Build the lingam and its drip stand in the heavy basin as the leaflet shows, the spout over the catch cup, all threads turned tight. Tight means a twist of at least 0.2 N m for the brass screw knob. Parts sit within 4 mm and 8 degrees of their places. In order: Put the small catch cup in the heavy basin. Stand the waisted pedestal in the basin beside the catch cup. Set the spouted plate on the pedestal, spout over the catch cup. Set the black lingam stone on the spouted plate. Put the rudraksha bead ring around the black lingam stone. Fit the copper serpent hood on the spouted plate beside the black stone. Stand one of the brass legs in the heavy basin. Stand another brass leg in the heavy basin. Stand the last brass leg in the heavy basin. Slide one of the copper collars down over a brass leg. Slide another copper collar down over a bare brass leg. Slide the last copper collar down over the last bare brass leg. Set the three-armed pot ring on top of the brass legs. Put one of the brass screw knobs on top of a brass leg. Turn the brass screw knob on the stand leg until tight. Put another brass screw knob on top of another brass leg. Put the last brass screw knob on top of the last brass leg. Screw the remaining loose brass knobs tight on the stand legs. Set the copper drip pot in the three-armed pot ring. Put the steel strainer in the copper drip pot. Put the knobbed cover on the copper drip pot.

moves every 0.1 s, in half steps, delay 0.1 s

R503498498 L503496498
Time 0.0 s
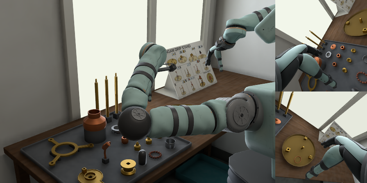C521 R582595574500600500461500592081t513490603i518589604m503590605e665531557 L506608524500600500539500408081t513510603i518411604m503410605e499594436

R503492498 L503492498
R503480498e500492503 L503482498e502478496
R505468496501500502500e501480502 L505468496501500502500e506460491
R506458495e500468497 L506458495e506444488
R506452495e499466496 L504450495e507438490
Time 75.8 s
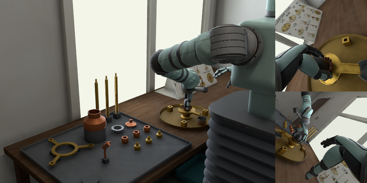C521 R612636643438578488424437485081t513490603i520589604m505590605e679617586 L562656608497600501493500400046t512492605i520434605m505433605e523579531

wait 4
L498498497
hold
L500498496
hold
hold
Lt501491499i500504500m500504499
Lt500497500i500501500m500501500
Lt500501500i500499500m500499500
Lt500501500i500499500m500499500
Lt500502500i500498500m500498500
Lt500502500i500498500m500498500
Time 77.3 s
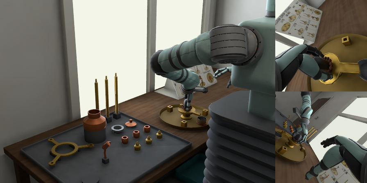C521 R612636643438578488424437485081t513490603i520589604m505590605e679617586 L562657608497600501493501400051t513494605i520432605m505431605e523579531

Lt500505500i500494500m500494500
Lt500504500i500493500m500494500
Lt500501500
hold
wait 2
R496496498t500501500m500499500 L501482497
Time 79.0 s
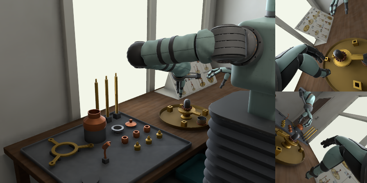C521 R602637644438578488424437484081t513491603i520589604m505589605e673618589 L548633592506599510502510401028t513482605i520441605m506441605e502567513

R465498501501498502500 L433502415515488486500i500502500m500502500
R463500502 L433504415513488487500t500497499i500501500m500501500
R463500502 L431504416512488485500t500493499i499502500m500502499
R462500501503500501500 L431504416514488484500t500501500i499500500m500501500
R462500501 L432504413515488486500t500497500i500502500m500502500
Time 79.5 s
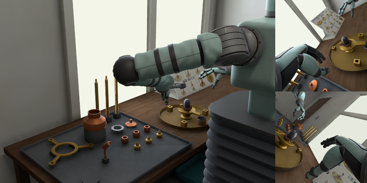C521 R592638645438577487425436483081t513491603i520589604m505589605e666619591 L530634570517595524515522404020t513477604i520444605m506444605e493571479

R462500501 L432504413513488487500t500502501i501499501m500499501
R462500501501498502500 L431504416513488487500i501499500
R463500502 L431506416515488486500i500499500
R466500503 L433506415515488486500
R466500503 L432506413515488486500
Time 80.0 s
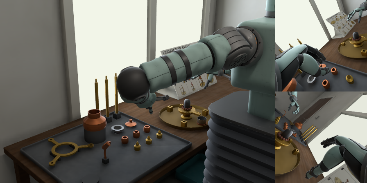C521 R581639646437577487426436481081t513491603i520589604m505589605e658619594 L511635547525588539529531410022t513478605i520443605m506444606e498570447

R468500502502500499500e467496505 L432504413515486486500
R469498501 L433504415515486486500
R472500501501498502500 L433506415515488486500
R475500502 L433506415513488487500e535510458
R478498502 L434504416513486487500e530510466
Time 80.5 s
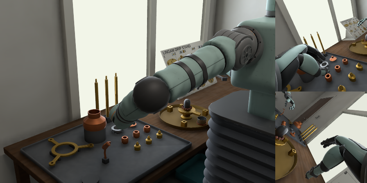C521 R572639646437576487426436480081t513491603i520589604m505589605e650618596 L492635525531578553544538419022t513478605i520443605m506444606e509570428

R479500501502500499500 L436506415515486486500e520508480
R481498503 L433506415516488487500
R484498501 L434504416515488486500
R486500500 L438506419513486487500
R487498501 L443512427511486488500
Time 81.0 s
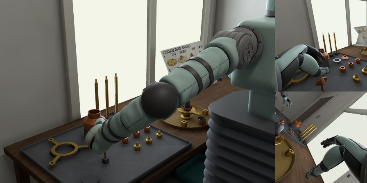C521 R566640647437577487426436480081t513491603i520589604m505589605e646617597 L474636503534566567558541430022t513478605i520443605m506444606e514572423

R489498502501500502500 L454520444511490488500
R493500500 L476532477507492493500
R493498500 L498540504503496498500
R496498500 L508532512502498499500
R498498501 L508518512
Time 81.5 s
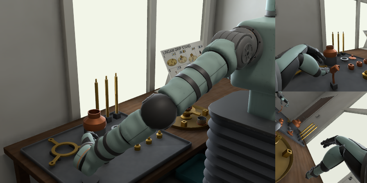C521 R563640647437577488426436479081t513491603i520589604m505589605e643616598 L466644495534558574565542437022t513478605i520443605m506444606e514581427

L507506507
hold
hold
L502498499
hold
hold
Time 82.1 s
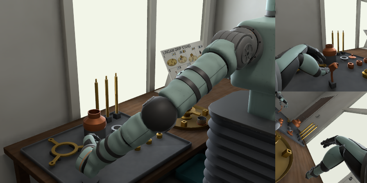C521 R562640647437577488426436479081t513491603i520589604m505589605e642616598 L466646497533558574566542437022t513478605i520443605m506444606e515583429

hold
hold
R506498501 L506496501
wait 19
L503496501
L507502510
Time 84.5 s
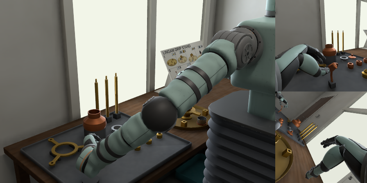C521 R563640647437577488426436479081t513491603i520589604m505589605e643616598 L467646497533558574566542437022t513478605i520443605m506444606e515583429

L510510520500498500500
L514516525
L516516525t500496500i500503500m500504500
L514512522t500494500i500505500m500506500
L511508517500498500500t500494500i500505500m500506500
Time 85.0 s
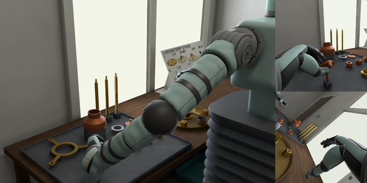C521 R563640648437577488426436479081t513491603i520589604m505589605e643616598 L469650503533558574567542438019t513477605i520445605m506445606e516587430

R502496499 L507504510t500495500i500505500m500506500
Lt500495500i500505500m500506500
Lt500495500i500506500m500506500
Lt500495500i500506500m500506500
Lt500494500i500506500
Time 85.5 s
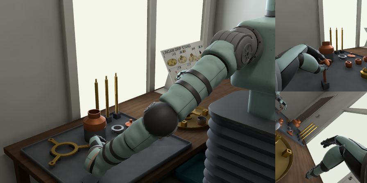C521 R563640647437577488426436479081t513491603i520589604m505589605e643616598 L470652504532558575567542439003t513469605i520453606m506454606e516588431

Lt500496498i500501499m500503498
Lt500492497i499502498m499504497
Lt501491496i499503498m499505497
Lt501490497i499504499
Li499504499
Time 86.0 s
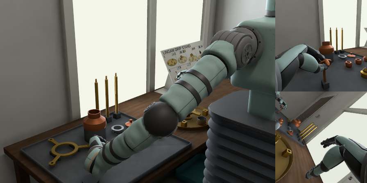C521 R563640647437577488426436479081t513491603i520589604m505589605e643616598 L470652504532558575567541439000t513468605i520455605m505455606e516588431

Lm500506497
hold
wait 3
L503486501
L503476501
L503470498
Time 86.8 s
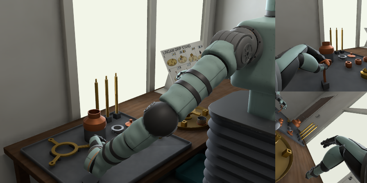C521 R563640647437577488426436479081t513491603i520589604m505589605e643616598 L470651505532558575567542439000t513468605i520455606m506456606e516587430

L503468498
L503472501
L502480499
L502488499
hold
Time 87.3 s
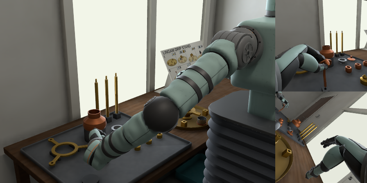C521 R563640647437577488426436479081t513491603i520589604m505589605e643616598 L470644504532558575567541439000t513468605i520455605m506456606e516583427

hold
hold
hold
R503498501
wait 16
L503496501
hold
hold
hold
hold
L504482502
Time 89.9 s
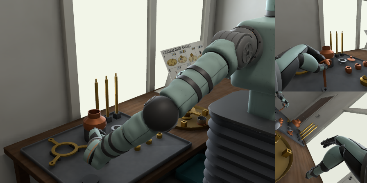C521 R563640648437577488426436479081t513491603i520589604m505589605e643616598 L470644504532558575567542439000t513468605i520455605m506456606e516582427

L507468510
L517464530
L528466551
L538468566500502500500
L544470576
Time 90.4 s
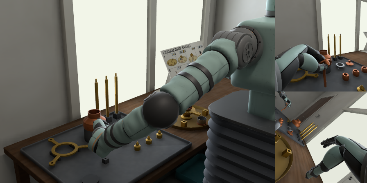C521 R563640647437577488426436479081t513491603i520589604m505589605e643616598 L474637513532558574567541438000t513468605i520455606m506456606e515579425

L554478579500502500500
L561486580
L566490579501502502500
L568492580
L568494580500502500500
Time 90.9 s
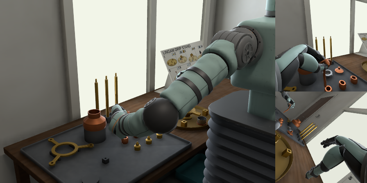C521 R563640648437577488426436479081t513491603i520589604m505589605e643616598 L490634535533559574566542437000t513468605i520455605m506456606e516584428

L568494580
L567494578500502500500t502490497i500503499
L566494579
L568494580500502500500
L567494578
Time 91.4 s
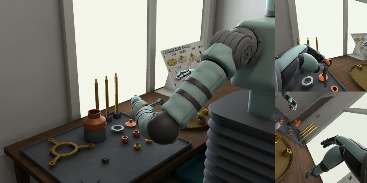C521 R563640648437577488426436479081t513491603i520589604m505589605e643616598 L508633558535558573565541436000t514468605i521455606m506456606e519599439

L567494578500502500500
L567494578
L566494579501502502500e522542574
L567494578e523536576
L567494578500502500500e532534579
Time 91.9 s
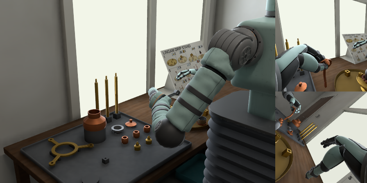C521 R563640648437577488426436479081t513491603i520589604m505589605e643616598 L527633580536558573564542435000t514468605i521455606m506456606e525613458

L566494576
L565496575500502500500
L563498571
L559500562
L554504551
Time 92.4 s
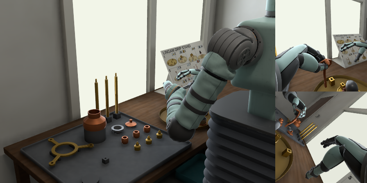C521 R563640648437577488426436479081t513491603i520589604m505589605e643616598 L545632602537558572563542434000t514468605i521455606m506456606e536621479

L547508539
L540508529
L529506519
L519502511500502500500
L509500503
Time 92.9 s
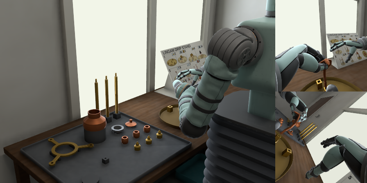C521 R563640648437576488426436479081t513491603i520589604m505589605e643616598 L556635611537558572563542434000t514468605i521455606m506456606e549623491

L501498497500500500500
hold
hold
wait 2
L498498497
L497498495
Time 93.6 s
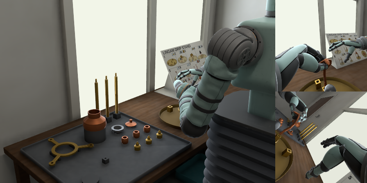C521 R563640648437576488426436479081t513491603i520589604m505589605e643616598 L556635612538559572562541434000t514468605i521455606m506456606e549623491

hold
hold
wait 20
Lt500490496i499503499m499505498
hold
hold
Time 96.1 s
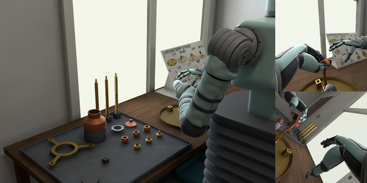C521 R563640648437576488426436479081t513491603i520589604m505589605e643616598 L556635612537559572562541434000t513467605i521454606m506456606e549623491

hold
hold
hold
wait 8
L500500496505500504500
L500502493509500506500
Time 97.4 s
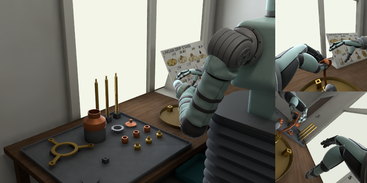C521 R563640648437576488426436479081t513491603i520589604m505589605e643616598 L556635612537558572562542434000t513467604i521454606m506456606e549623491

L503502493508500505500
L502500496
hold
hold
hold
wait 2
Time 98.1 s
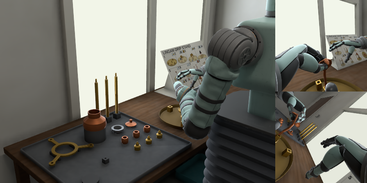C521 R563640648437576488426436479081t513491603i520589604m505589605e643616598 L556636611536556575561546436000t513467604i521454606m506456606e552624490

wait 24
Lt501491497m499506497
hold
hold
hold
hold
hold
hold
L501496497504496502500
L501498494508492505500
